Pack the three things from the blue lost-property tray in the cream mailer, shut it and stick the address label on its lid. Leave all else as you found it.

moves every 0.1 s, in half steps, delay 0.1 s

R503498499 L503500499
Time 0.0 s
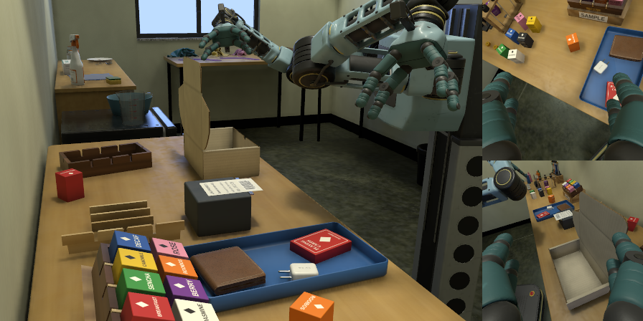C517 R489529621504531405401514501112t519434631i519566631m481566631r481434631e553550684 L562533442469575441432526569112t519566631i519434631m481434631r481566631e540528528

hold
L504500498
L504500493498498499500
L506502487497496498500e501500503
L509504479493494496500e500504504
L510504473492494495500e500500504
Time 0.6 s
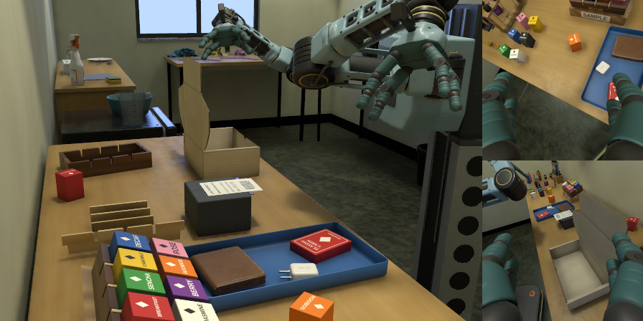C517 R489529621504531405401514501112t519434631i519566631m481566631r481434631e553550684 L563533441470574440431527568112t519566631i519434631m481434631r481566631e540528528

L513504468490492494500e499504502
L515506462488490492500e500500504
L518508457485488490500e500504504
L519508453483486489500e501504503
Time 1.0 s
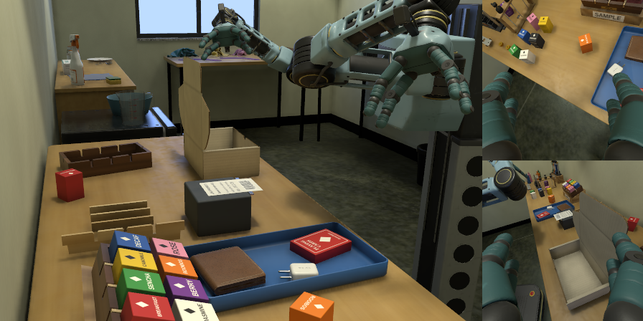C517 R489529621504531405401514501112t519434631i519566631m481566631r481434631e553550684 L565534435476572435430533563112t519566631i519434631m481434631r481566631e540528528

L521508449481486488500e498504506
L521510445480484487500e500504504
L523508441476482485500e499502509
L525508440475482484500e500504504
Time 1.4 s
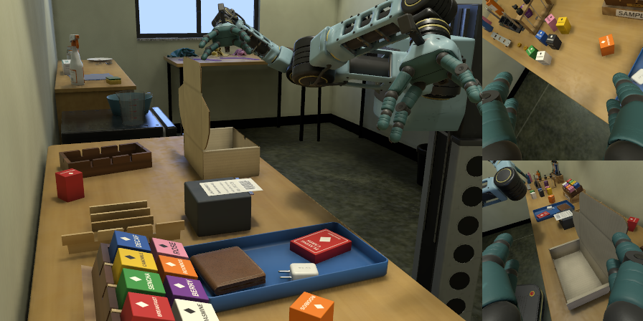C517 R489529621504531405401514501112t519434631i519566631m481566631r481434631e553549684 L568536427486566426428544553112t519566631i519434631m481434631r481566631e540528528

L525508440472480484500e499504509
L526508441470480483500e500506504
L525506442467480481500e500504507
L524504444465478480500e499506509
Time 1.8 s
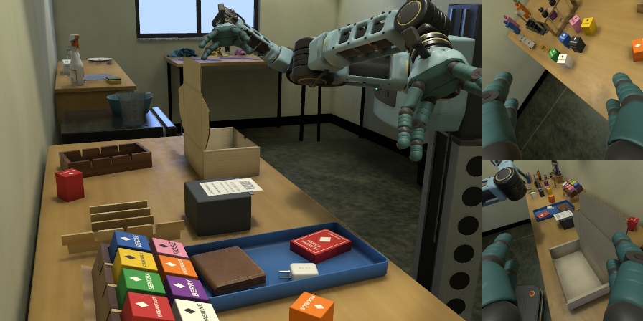C517 R489529621504531405401514501112t519434631i519566631m481566631r481434631e553549684 L572537416502553415428559536112t519566631i519434631m481434631r481566631e540528528

L524504449464478479500e500504507
L520502454461476480500e500504507
L518502461459476478500e500504507
L515500469457476477500e500504507
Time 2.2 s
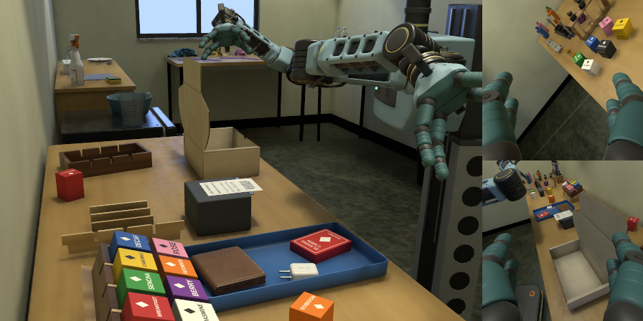C517 R489529621504531405401514501112t519434631i519566631m481566631r481434631e553550684 L576537407518534408432572513112t519566631i519434631m481434631r481566631e540528529

L511500479457476477500e500504507
L508500491455476478500
L505498503453476477500e500502507
L501498517452474479500
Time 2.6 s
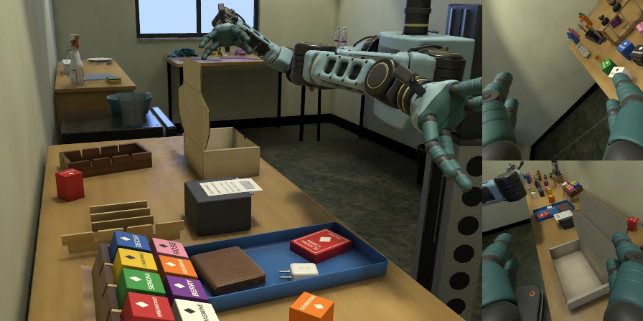C517 R489529621504531405401514501112t519434631i519566631m481566631r481434631e553550684 L578536405532511406440580489112t519566631i519434631m481434631r481566631e540529530

L497498534450474478500
L494500551450472478500e501496510
L489500569447472478500e501502510
L497476579435466482500e499508497
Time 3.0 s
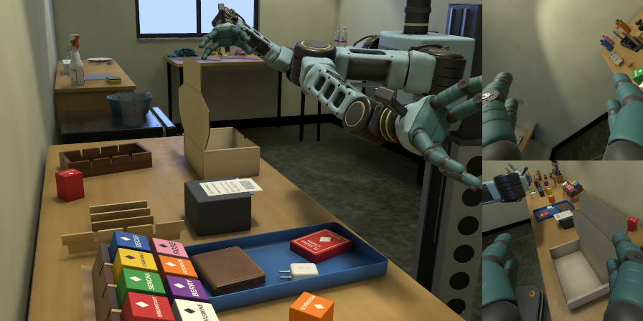C517 R489529621504531405401514501112t519434631i519566631m481566631r481434631e553550684 L577536410544481412454579460112t519566631i519434631m481434631r481566631e540529531

L525412568416458498500e496540473
Re500498500 L551348554397456517500e499574447
L551312550386464529500e505598429
L523310557383482534500e514608423
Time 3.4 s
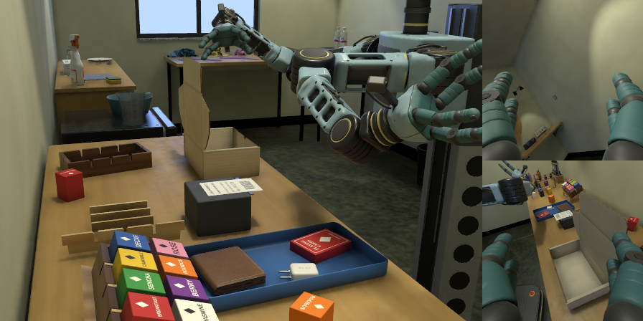C517 R489529621504531405401514501112t519434631i519566631m481566631r481434631e553549685 L582516422564444448469544415112t519566631i519434631m481434631r481566631e540537526

L480328568387502532500e524612425
L432356575393522526500e535614427
L388390578404540517500e547614428
L345430574419556507500e556610431
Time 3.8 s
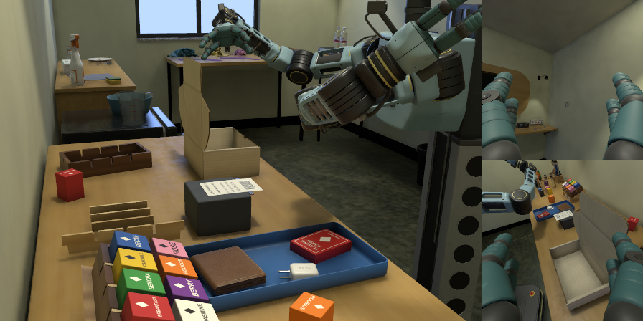C517 R489529621504531405401514501112t519434631i519566631m481566631r481434631e553549685 L578493432573435480465489407112t519566631i519434631m481434631r481566631e543550517

L309476568437568495500e565606435
L277530561455576481500e575600439
L257590553475580465500e584594440
L251656547494578446500e594588442
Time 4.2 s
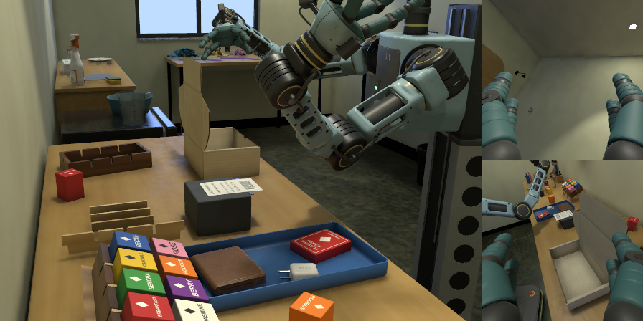C517 R489529621504531405401514501112t519434631i519566631m481566631r481434631e553549685 L548490443565428478435461435112t519566631i519434631m481434631r481566631e552567507

L267708538506558421500e609580434
L311668531483502375500e629556402
L350586534432432342500e648516367
L366528542377376328500e655468348
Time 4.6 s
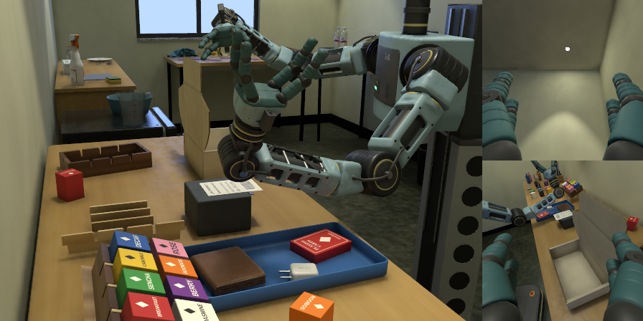C517 R489529621504531405401514501112t519434631i519566631m481566631r481434631e553549685 L511516449519407470411497454112t519566631i519434631m481434631r481566631e568580497

L365536551332344340500
L366582583289340376500
L386644629246372422500
L425706654214424457500
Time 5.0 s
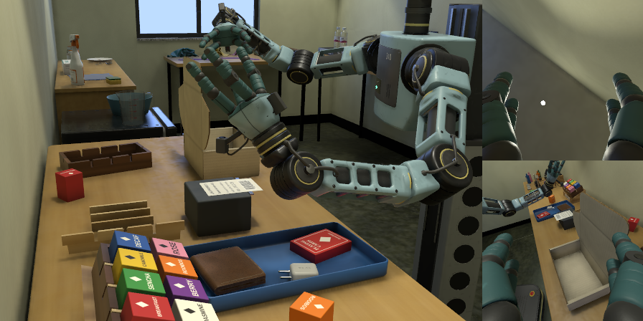C517 R489528620504531405401513501112t519434631i519566631m481566631r481434631e553549685 L489523460436431533473479406112t519566631i519434631m481434631r481566631e592573474

L477748632212478479500
L521730582260522488500
L545676534328546487500e493414481
L551622502385552479500e477454495
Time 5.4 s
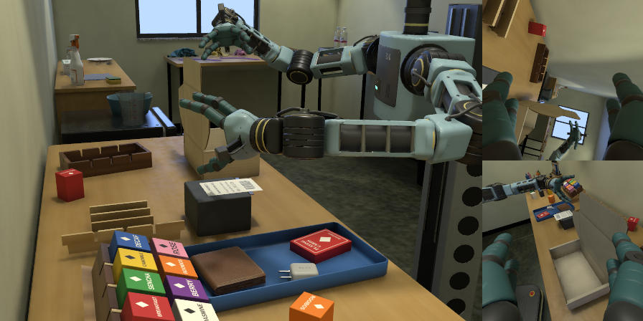C517 R489529621504531405401514501112t519434631i519566631m481566631r481434631e553549685 L484563482426529561477404517112t519566631i519434631m481434631r481566631e600546461

L550590485416548472500e468476501
L548574469425542469500e462488504
L551568454428538463500m500490497e462494507
L554562435429534459500m500475493e460492507
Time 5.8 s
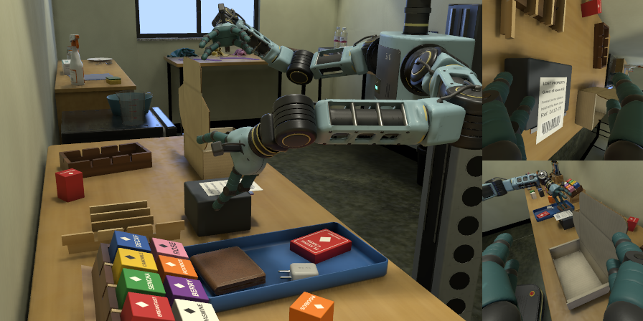C517 R489529621503531405401514501112t519434631i519566631m481566631r481434631e553549685 L491576479446562557474423559112t519566631i519434631m481448635r481566631e597543461

L554540420432528458500m500491497e462484507
L557520408431522456500e462478507
L560500399432514454500m500501500e465474506
L563482391433508452500e467474507
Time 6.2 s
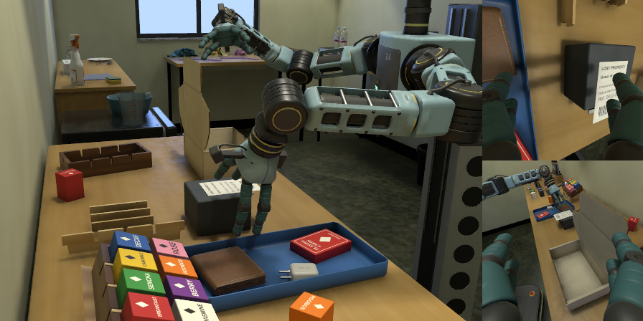C517 R489529620504531405401514501112t519434631i519566631m481566631r481434631e553549685 L500584465471589534471458586112t519566631i519434631m481433631r481566631e592540462

Re498498499 L567464384435500453500e470468507
L571446382435494453500e475468505
Re500498500 L577428383438488453500e477462506
L583412389442482453500e482460510
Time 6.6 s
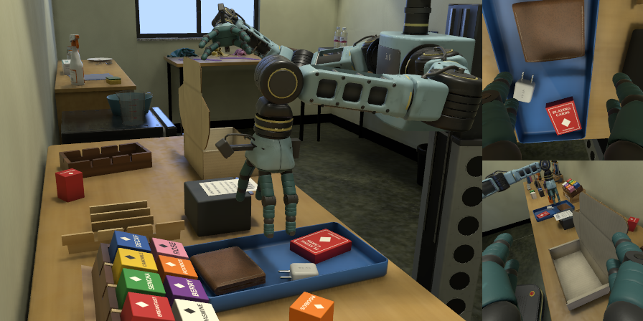C517 R489528621504531405401514501112t519434631i519566631m481566631r481434631e553549685 L512579445496600500466499594112t519566631i519434631m481434631r481566631e588535462

L584402399444472457500e478460508
L559412426447450468500e472464513
L515446465453432489500e459468519
L474482500460424507500
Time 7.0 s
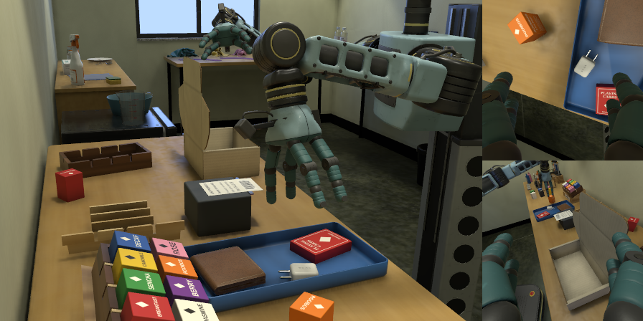C517 R489528621504531405401514501112t519434631i519566631m481566631r481434631e553549685 L524565429521594473453534581112t519566631i519434631m481434631r481566631e586529463

L449504520464424519500
L444514528468428524500
R503500502 L447516530470432528500
L452518531472436529500e456496524
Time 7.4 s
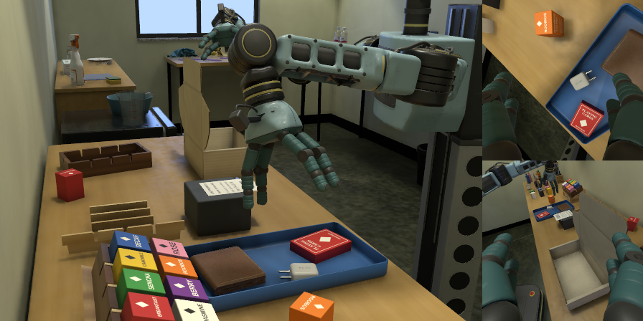C517 R489529621504531405401514501112t519434631i519566631m481566631r481434631e553549685 L516565431526589464419541542112t519566631i519434631m481434631r481566631e576527468

L456516528474438529500e455494526
L457516527475442527500e458496528
L460514525477446525500e463496528
L466512523477452525500
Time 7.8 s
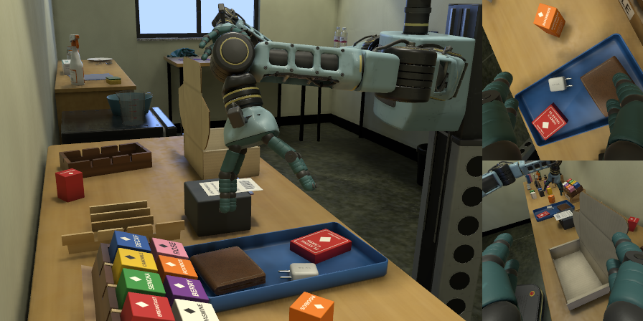C517 R489529621504531405401514501112t519434631i519566631m481566631r481434631e553549685 L509568435526588460406532510112t519566631i519434631m481434631r481566631e571526471

L469510523479456525500
L473508520482458524500
L474508519483462522500
L476506518484466521500
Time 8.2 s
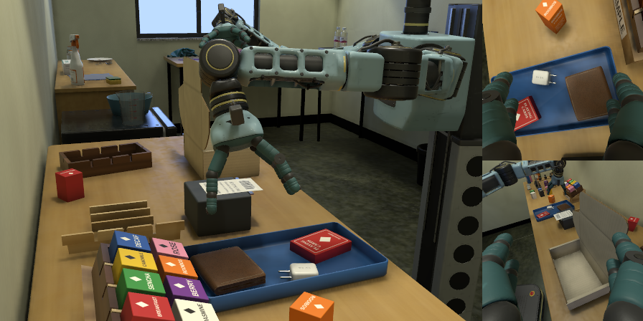C517 R489529621504531405401514501112t519434631i519566631m481566631r481434631e553549685 L504570438524587456403519483112t519566631i519434631m481434631r481566631e567526474

L480506516486470517500e480496520
L484504514488474516500
L487504513490478512500
L488502511492482512500
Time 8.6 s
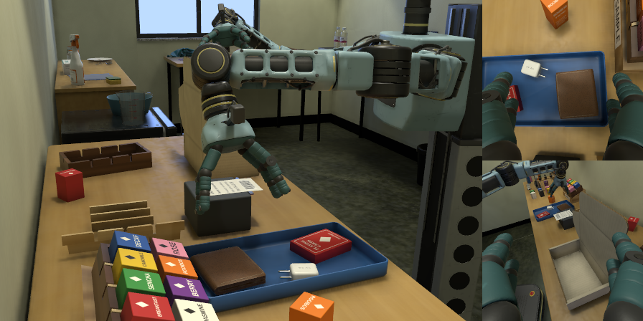C517 R489529621504531405401514501112t519434631i519566631m481566631r481434631e553549685 L500571440524585454406507465112t519566631i519434631m481434631r481566631e564526477

L492502509494486510500
L496500507495490508500
L500500504
L501500503498496503500
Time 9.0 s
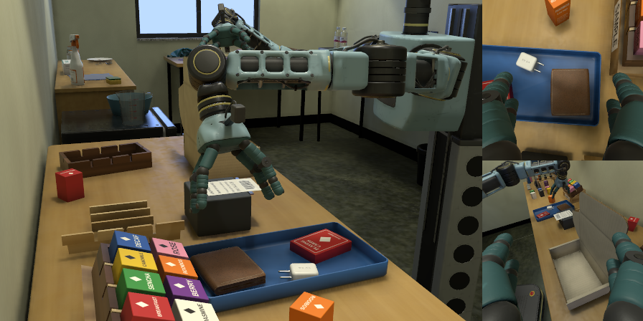C517 R489529621504531405401514501112t519434631i519566631m481566631r481434631e553549685 L498572441523585452409500458112t519566631i519434631m481434631r481566631e562526478

hold
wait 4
L503496502
L505496503
hold
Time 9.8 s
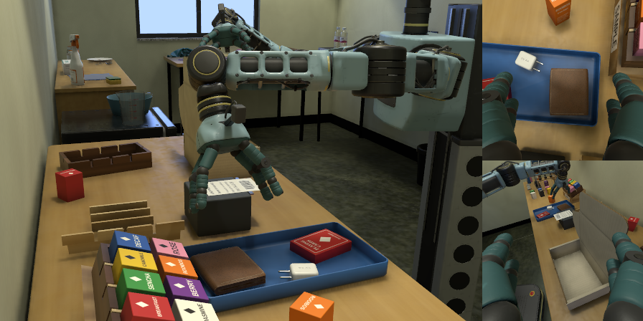C517 R489529621504531405401514501112t519434631i519566631m481566631r481434631e553549685 L498572441523585452410500457112t519566631i519434631m481434631r481566631e562526478

hold
hold
L479520499501526498500
L454542497500552496500
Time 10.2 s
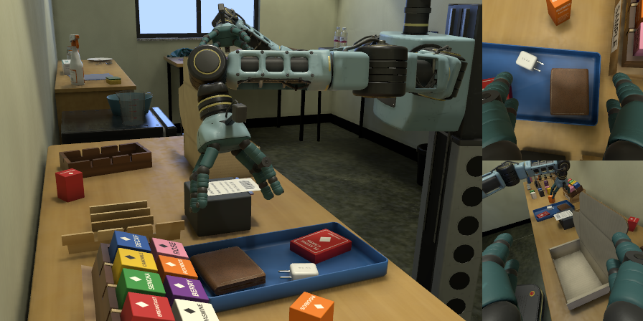C517 R489529621504531405401514501112t519434631i519566631m481566631r481434631e553549685 L498572442523585452410500457112t519566631i519434631m481434631r481566631e562526478

L432560494500574496500
L425566495500582496500
L425570495499580497500
L432572494501574498500
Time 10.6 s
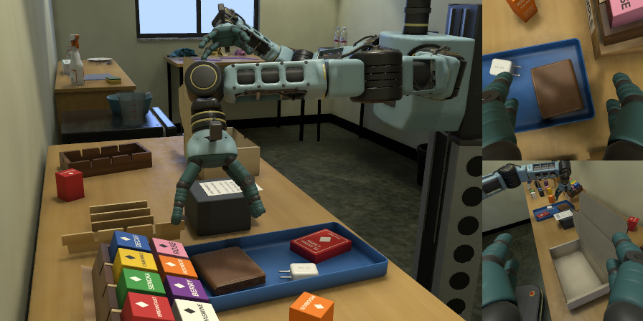C517 R489529621504531405401514501112t519434631i519566631m481566631r481434631e553549685 L489580441509585448401503488112t519566631i519434631m481434631r481566631e561529479

L448574495500556500500
L469574497500536500500
L487558499
L497540501
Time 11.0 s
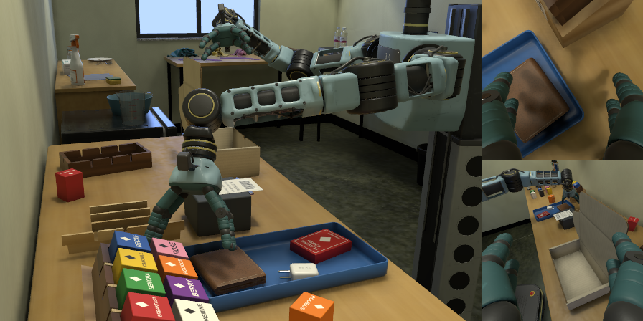C517 R489529621504531405401514501112t519434631i519566631m481566631r481434631e553549685 L479592440492585448402504522112t519566631i519434631m481434631r481566631e559534481

L505520503
L511506505
L516502508
L521502509
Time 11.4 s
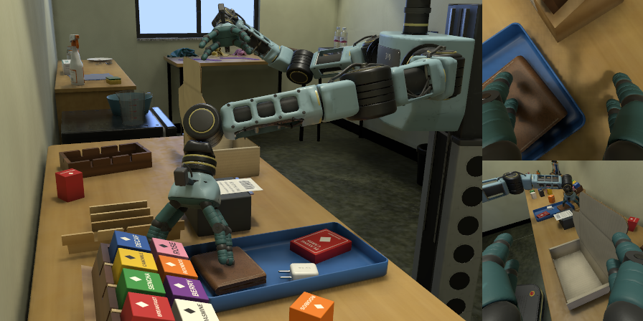C517 R489529621504531405401514501112t519434631i519566631m481566631r481434631e553549685 L479596440491585448403505525112t519566631i519434631m481434631r481566631e560536480

L523502508m500501501
L523502508
L518502505
L512500503
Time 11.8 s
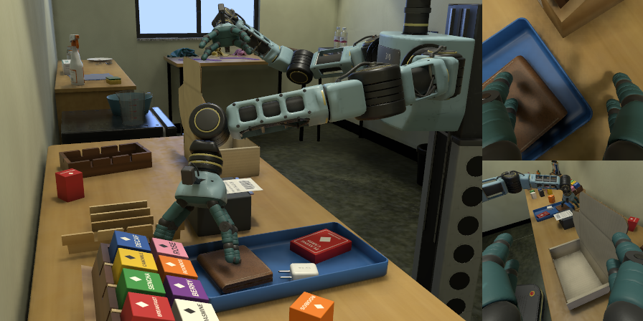C517 R489529621504531405401514501112t519434631i519566631m481566631r481434631e553549685 L482596441491585448403505525112t519566631i519434631m481433631r481566631e562535477

L507492500
L503478499501500503500
L503458499
L504442500501496503500
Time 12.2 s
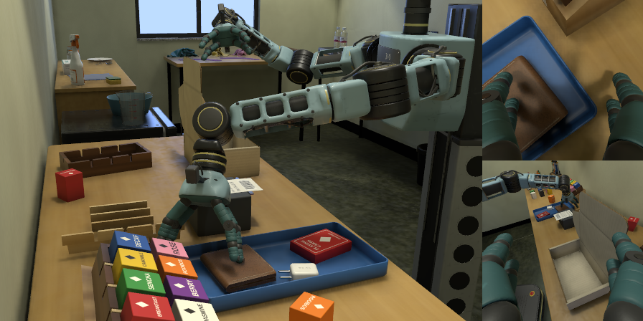C517 R489529621504531405401514501112t519434631i519566631m481566631r481434631e553549685 L483596441491585448403505525112t519566631i519434631m481434631r481566631e564535476

L522446502501474503500
L541460503501450503500
L556474502499430502500
L561478501498420503500e482490517
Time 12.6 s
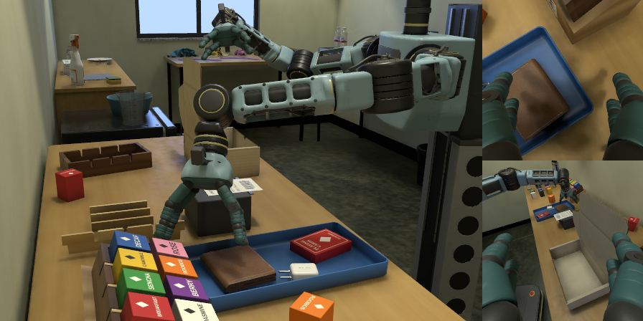C517 R489529621504531405401514501112t519434631i519566631m481566631r481434631e553549685 L485588441495585447401503514112t519566631i519434631m481434631r481566631e565532475

L563480502498416503500
L561480501498420503500
L546486503499442502500
L527492503500466500500
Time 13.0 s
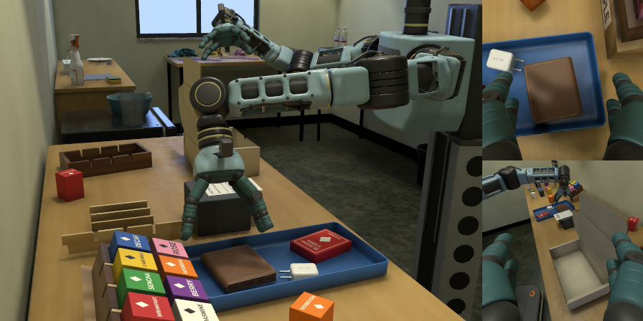C517 R489529621504531405401514501112t519434631i519566631m481566631r481434631e553549685 L496584441518585450406500466112t519566631i519434631m481434631r481566631e563530477

L512496503
hold
hold
hold
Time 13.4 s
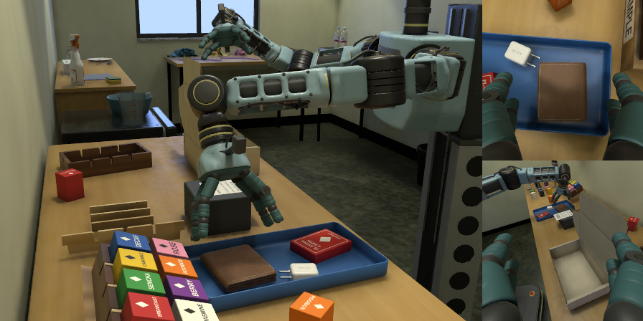C517 R489529621504531405401514501112t519434631i519566631m481566631r481434631e553549685 L499584442523585452410501457112t519566631i519434631m481434631r481566631e562531478

L510536488502500501500t500488500i500512500m500511500r500488500
L516570475503500502500
L518584471t500489500i500511500m500510500r500489500
L514572478t500496499i500504499m500508499r500496499
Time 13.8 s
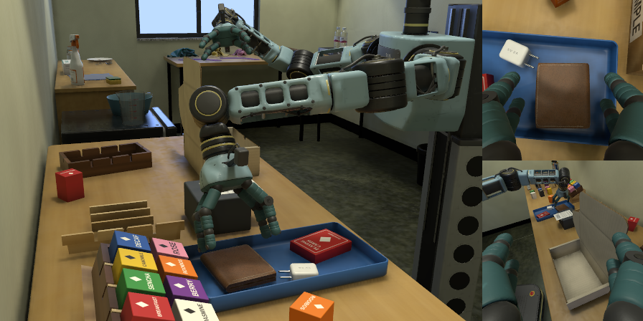C517 R489529621504531405401514501112t519434631i519566631m481566631r481434631e553549685 L500590440523585453410501457095t519555631i519444632m481444632r481556632e562532477

L509544489t500496500i500504500m500503500r500496500
L507524497t500497500i500504500m500503500r500496500
Lt500497501i500505501m500504501r500495501
Lt500493500i500511501m500511501r500488501
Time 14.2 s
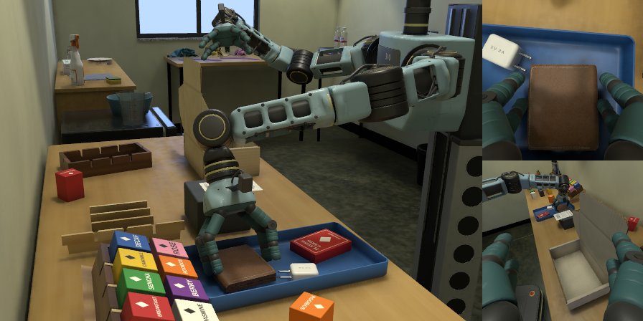C517 R489529621504531405401514501112t519434631i519566631m481566631r481434631e553549685 L501598438523586454410501457085t519550631i519449631m481447631r481553631e563536477

Lt500493500i500511501m500513501r500487501
L503502499t500492500i500512500m500515500r500484501
Lt500504500i500494499m500502500r500497500
L502500501r500497500
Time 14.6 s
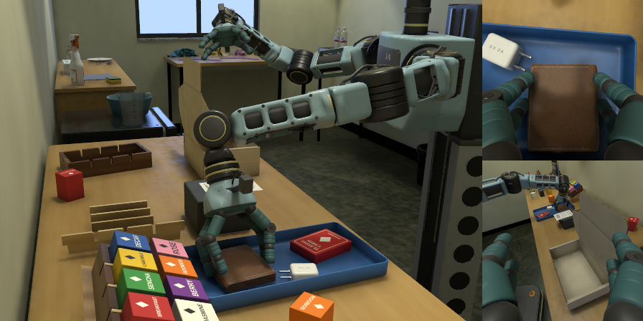C517 R489529621504531405401514501112t519434631i519566631m481566631r481434631e553549685 L501598437523586454410500457066t519542632i519460632m481449631r481552631e563536477

L502490501m500502500r500496500
L503472502500502500500
L504428500500508500500m500504500r500495501
L504386505500516500500m500505500r500494501
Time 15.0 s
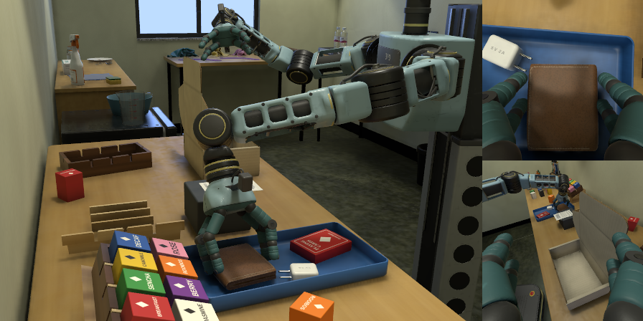C517 R489529621504531405401514501112t519434631i519566631m481566631r481434631e553549685 L501597437522586454410501457081t519549631i519451631m481448631r481552631e563536477

L506358523500524500500m500506500
L511358545500532500500
L515388584500540500500m500507501r500493501
L520424617500546500500
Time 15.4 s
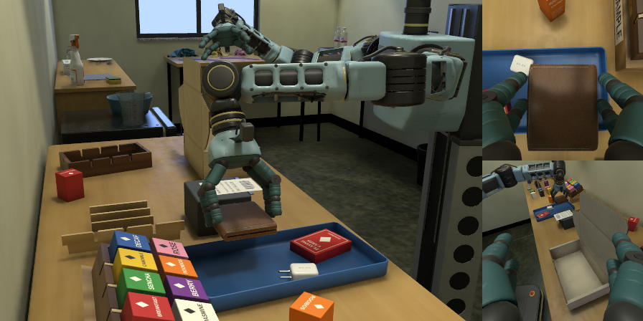C517 R489529621504531405401514501112t519434631i519566631m481566631r481434631e553549685 L501576441515586451405500470082t519549631i519451631m481448630r481552631e569529472

L524460644500548500500e537486479
L528482656501548498500m500508501r500492501e522492488
L529494662501548498500e509488497
L528498663501548498500m500509501e495492504
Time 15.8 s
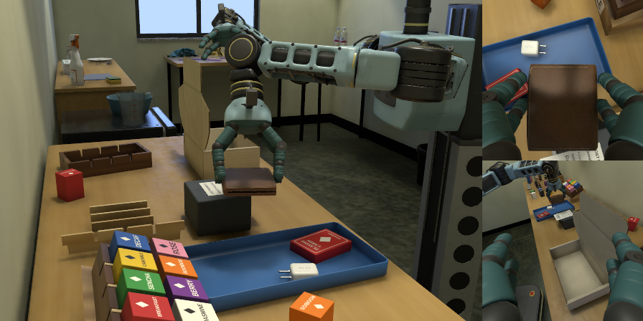C517 R489529621504531405401514501112t519434631i519566631m481566631r481434631e553549685 L504568463501585448400499497082t519549631i519451631m481448631r481551631e576526468

L527500662501548498500r500491500
L527500662502548497500m500510501
L527502662502548497500r500491500
L527500662504548498500
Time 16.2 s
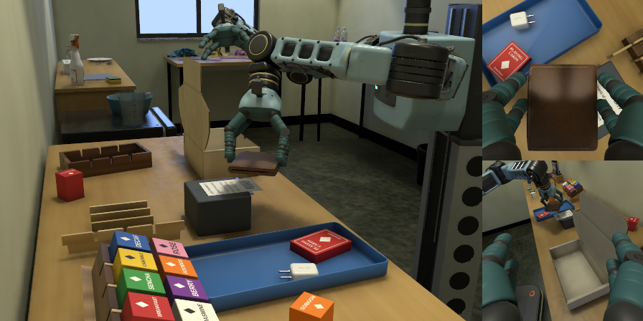C517 R489529621504531405401514501112t519434631i519566631m481566631r481434631e553549685 L508568492486585449404500527082t519549631i519451631m481448631r481551631e574524470

L519500662503548499500m500511501r500490501e444482543
L512502662503550499500e437478554
L498502663501550498500m500512501
L486502662501552498500r500489501
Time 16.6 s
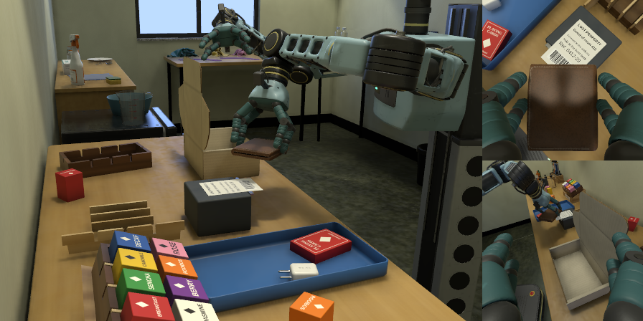C517 R489529621504531405401514501112t519434631i519566631m481566631r481434631e553549685 L510568515475585454413500549082t519549631i519451631m481449631r481551631e567522475

L471502660503552499500
L460504655503552499500m500512501r500488501
L448504652503550499500m500513501
L438504648503550499500
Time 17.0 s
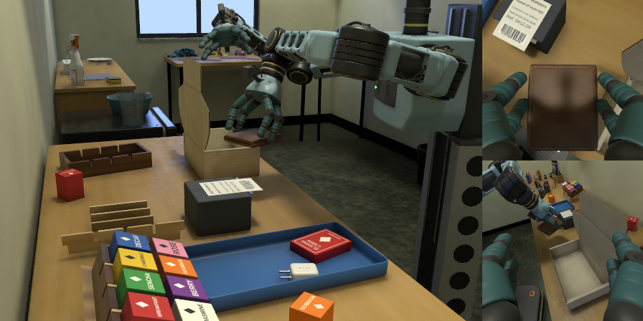C517 R489529621504531405401514501112t519434631i519566631m481566631r481434631e553549685 L504569540464585463430501571082t519549631i519451631m481449631r481551631e555519488

L431506644503548499500r500487502
L431508641502548501500
L433512633503544502500m500514500r500486501
L436514625503538502500
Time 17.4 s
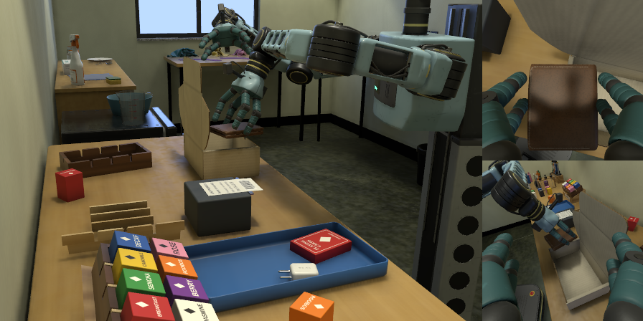C517 R489529621504531405401514501112t519434631i519566631m481566631r481434631e553549685 L493570563456586474451502587082t519549631i519451631m481449631r481551631e546519504

L440518616503532502500
L447522604502526501500
L464516574m500514501r500485501
Lm500515501
